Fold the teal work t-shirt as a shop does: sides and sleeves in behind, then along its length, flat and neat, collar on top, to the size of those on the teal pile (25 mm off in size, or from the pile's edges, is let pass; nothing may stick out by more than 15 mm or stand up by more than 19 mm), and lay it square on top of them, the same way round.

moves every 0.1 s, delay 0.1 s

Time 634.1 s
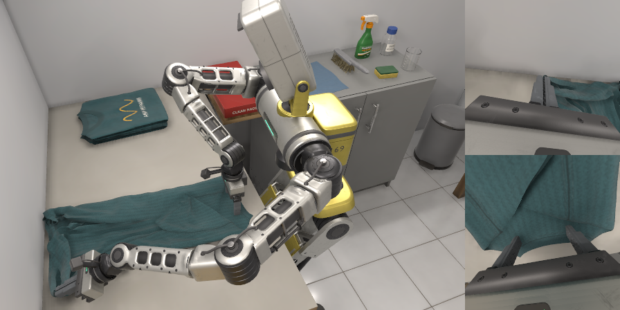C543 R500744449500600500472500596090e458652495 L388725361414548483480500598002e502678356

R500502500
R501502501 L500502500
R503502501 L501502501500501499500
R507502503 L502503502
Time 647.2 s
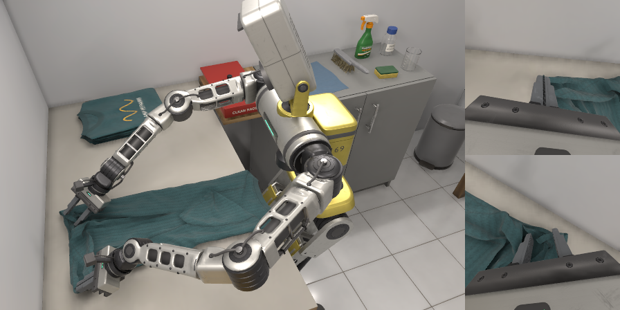C543 R371738429433564462428456553039e456676496 L398730367420559487484500599002e507676351

hold
R498501500498503499500
R496502499495505497500
R496502499494506496500
R496503499494506497490
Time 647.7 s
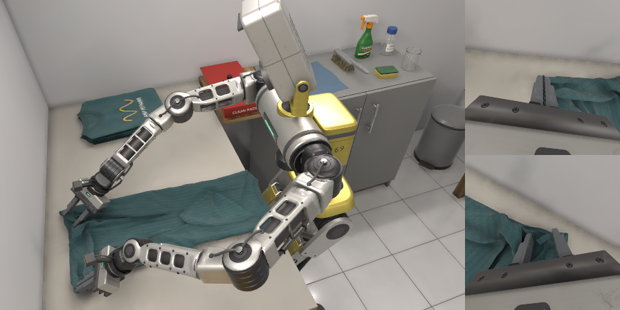C543 R370738429433564462429461559039e457678494 L398730367420559487484500599002e507676351

R497502499496504498490
R499503500498502499490
R500502501498501499500
R501502501498501499490
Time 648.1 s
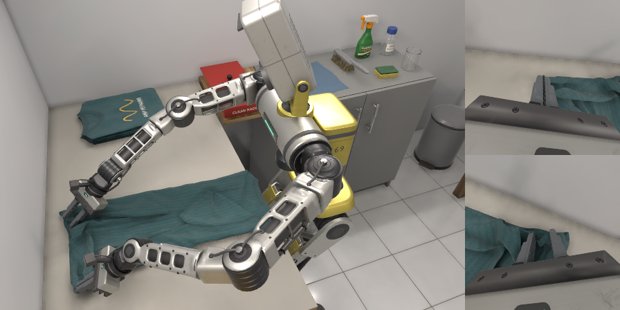C543 R369739429433564463432466565021e458680493 L398730367420559487484500599002e507676351

R501502500499502499500
R501502499499502499493
hold
R500501501500500500504
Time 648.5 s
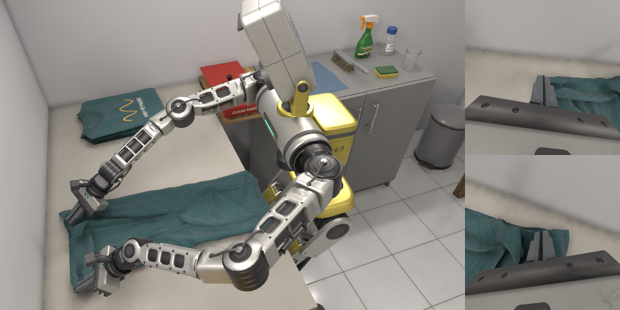C543 R369740429433565463433469567004e458680493 L398730367420559487484500599002e507676351

R500501501500500500495
hold
hold
hold
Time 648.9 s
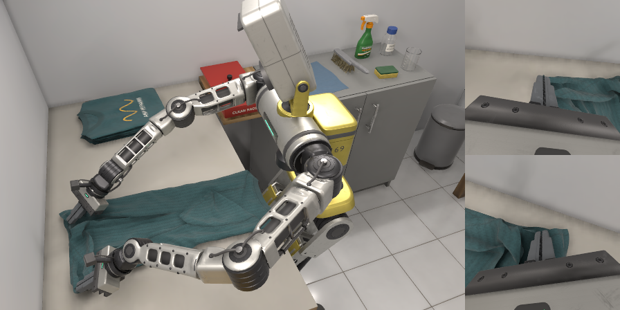C543 R369740429433564463433469567002e458680493 L398730367420559487484500599002e507676351

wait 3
R501497499499500500500
R501494499498501500500
R500488499496503500500
R500484499495504499500
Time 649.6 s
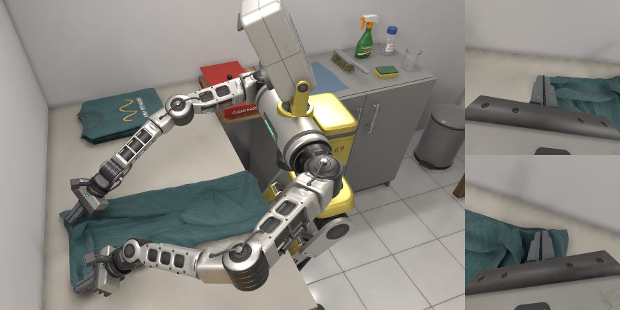C543 R370738428432563462434471569002e457678495 L398730367420559487484500599002e507676351

R500482500493506498500
R500483500491507498500
R500487500492506499500
R500492501495504499500
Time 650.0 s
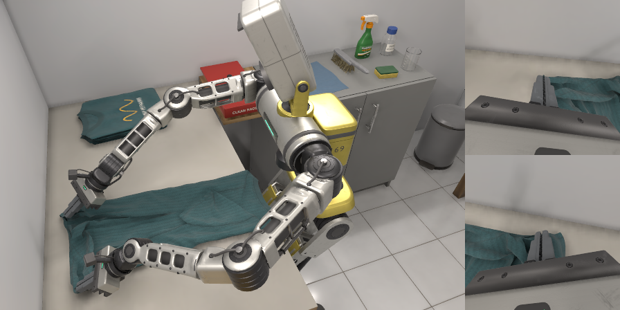C543 R370731428430560461440481578002e456673498 L398730367420559487484500599002e507676351

R499496500497502499500
R499498500
hold
hold
R500498501499501500500
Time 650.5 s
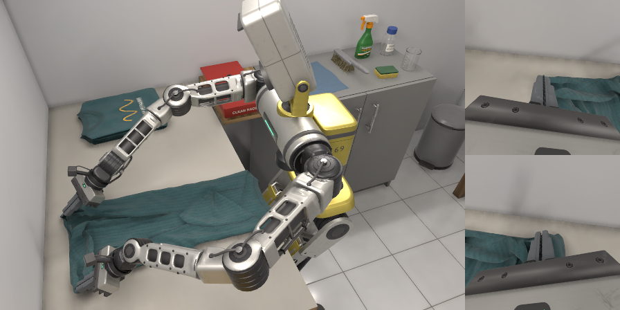C543 R369729428430560461441484579002e455673499 L398730367420559487484500599002e507676351

R500494502498502499500
R500488504496504498500
R501484506494505497500
R501482510492507496500
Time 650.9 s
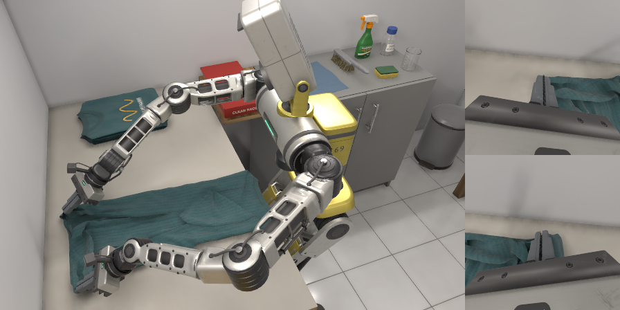C543 R370726430430560461445489582002e455669502 L398730367420559487484500599002e507676351

R501482513492508495500
R501484516492508494500
R502486518492509494500
R502489518492508495500
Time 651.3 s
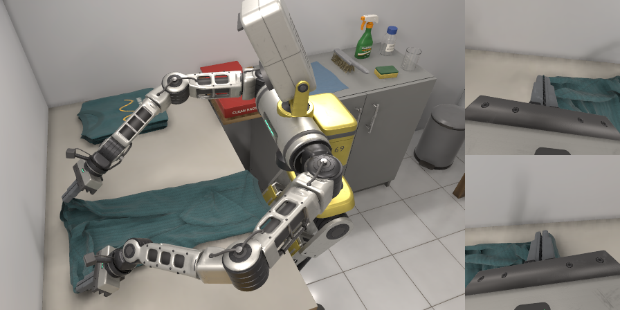C543 R370718436430560462455503589002e454665511 L398730367420559487484500599002e507676351

R501491516494507495500
R501494512496505496500
R501497508498503498500
R500499504
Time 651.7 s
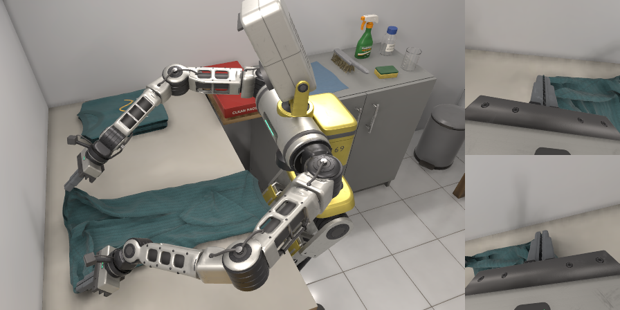C543 R371715442430562464464513592002e454663517 L398730367420559487484500599002e507676351

hold
hold
hold
R500500501499501499500 L501499500501499500500
R500500503 L501498500502498500500
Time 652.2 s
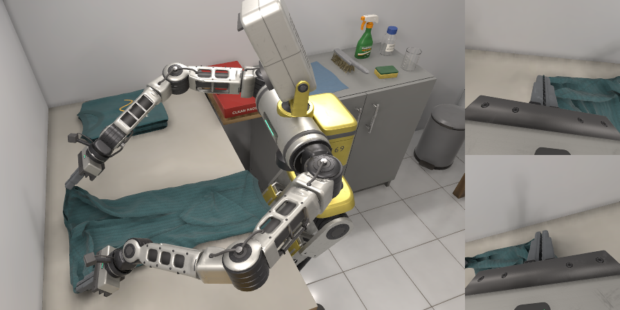C543 R371714443430562464464514592002e454663517 L398730367420559487484500599002e507676351

R500501506498502498500 L501497500504497500500
R501500508497503497500 L501496500507496500500
R501500511495505496500 L502494499509494500500
R501500514495506495500e501496510 L503493499510492499500
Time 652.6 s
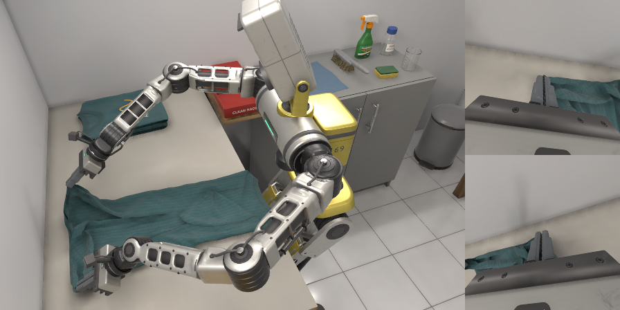C543 R371714446431563464468518593002e454663520 L399729367421560487478492597002e508676350

R501502517494506494500 L504492499512491499500
R501501517494506493500 L504491499513491500500e502495497
R501502518494507492500 L505492498513490499500
R502502517493508493500 L505492499513490499500
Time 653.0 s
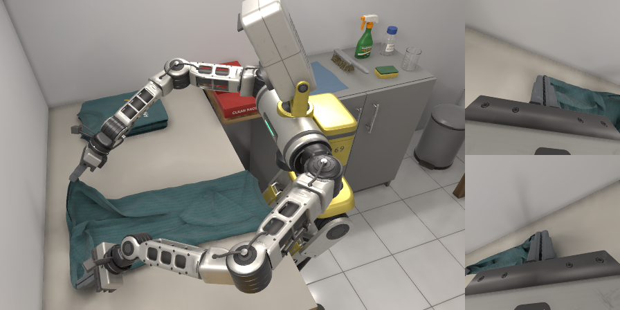C543 R372715453434566465480529593002e455662526 L401725366423563488465475590002e509674349

R503502518493508493500 L505493499512489499500
R503503518494508493500 L505493499512489499500
R503503518494508492500 L505493499512489498500
R503504517494508492500 L505494499512489498500
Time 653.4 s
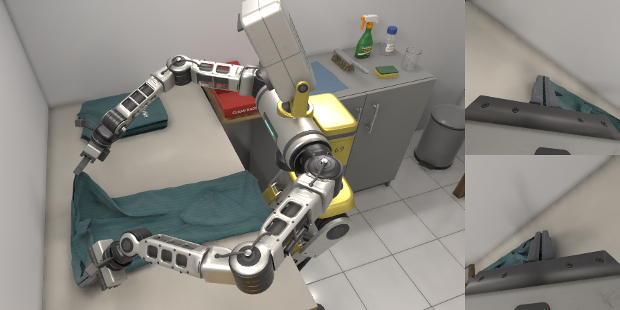C543 R373716461437570466495540591002e456663532 L403722366427567488450460577002e510673348

R503504516494508493500 L505494499511490499500
R503504514495508494500 L505495499510491499500
R503503512496506495500 L504496499509492499500
R502503509497505496500 L503497500507494499500
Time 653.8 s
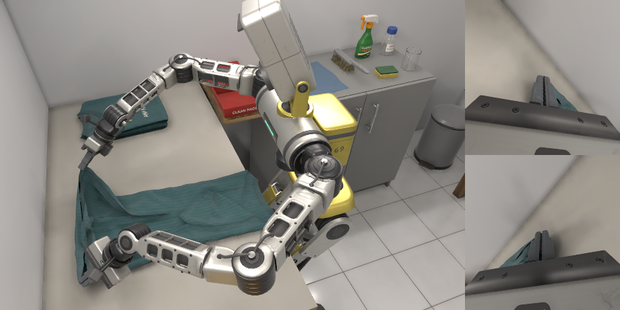C543 R374718468440573467510548587002e457664536 L405719365430570488439450561002e511673347

R501503506498503497500 L502498500504496499500
R501501504499502498500 L501499499502498500500
L500499499501499500500
L500500500
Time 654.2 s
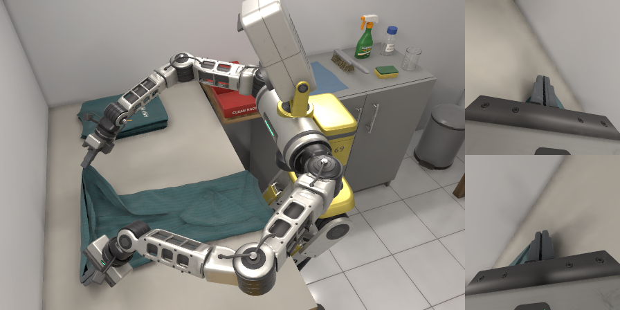C543 R375718470442574467516550585002e458664538 L406719365431572489436447555002e511673347

hold
hold
hold
hold
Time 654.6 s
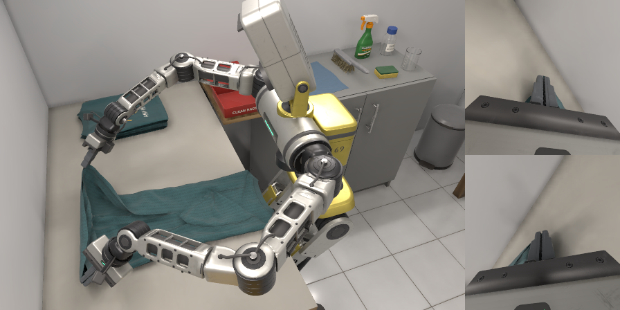C543 R375718470442574467516550585002e458664538 L406719365431572489435447555002e511673347

hold
hold
hold
hold
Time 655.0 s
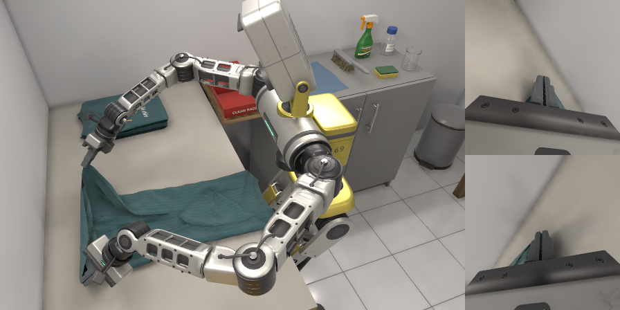C543 R375718470442574467515550585002e458664538 L406719365431572489435447555002e511673347

hold
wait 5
R500500500500499501500 L500499499499501500500
R499499500501497501500 L500498499498503500500
R498498501503493502500 L500497499496507500500
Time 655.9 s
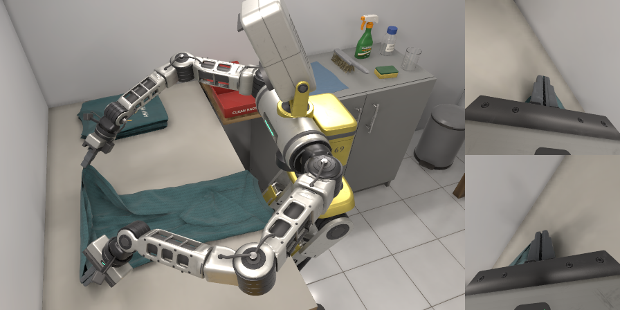C543 R375718470441574467514549586002e458664538 L406718365431572489436447556002e511673347

R498496500504490504500 L499497498494510500500
R497495501504488506500 L499495497492512501500
R496494501505486507500 L499494497491514501500e503492497
R497494501505486507500 L499495498491515501500e504494497
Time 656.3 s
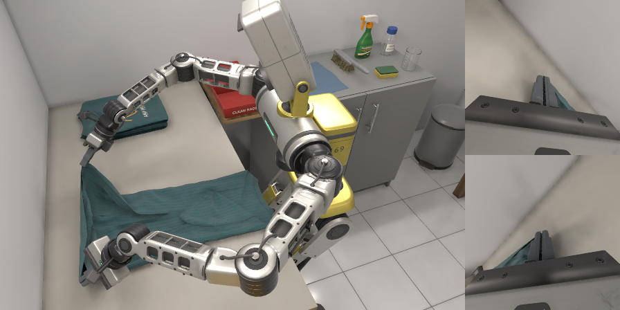C543 R374717470442572462496544590002e458664539 L406717364429570493447453571002e513671346

R497495501505486506500 L499495498491514501500e505498497
R497496501506486507500 L499496497491514501500e505498497
R497496501506486508500 L498495497491515502500e502497498
R497495501505486508500 L499495497491515502500
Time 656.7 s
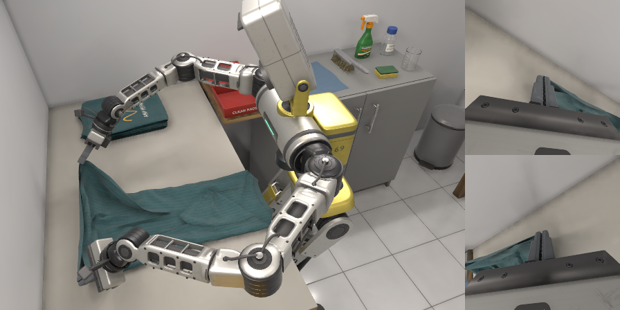C543 R372714471444570456473535590002e459665541 L405715363427569499465464586002e515670345

R497495500505486507500 L499495498491514502500
R497497500506486507500 L499496498490514502500
R497495500505485508500 L499495497490514502500
R497495501505485509500 L499495497491514503500
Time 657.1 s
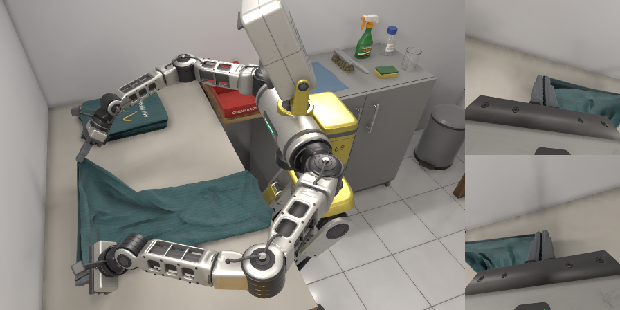C543 R371712471446567449451524584002e459668541 L404713362426567506486476596002e516669344

R497497501505486509500 L499496498491514503500
R497497501505488508500 L499497498491513502500
R498497501504490507500 L499497498492511502500
R499497500503492505500 L500499499495508502500
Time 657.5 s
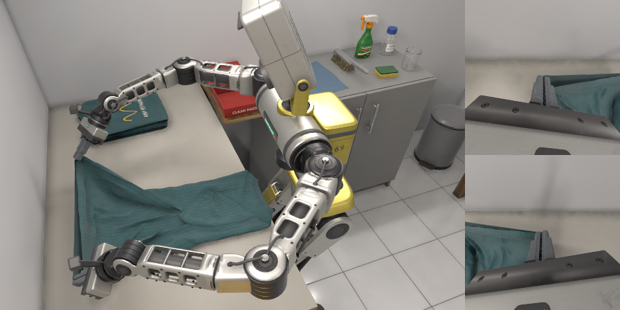C543 R370711471449565444433511573002e459670541 L404711361425565512507489599002e516670343

R499499500502495503500 L500499500497505501500
hold
hold
hold
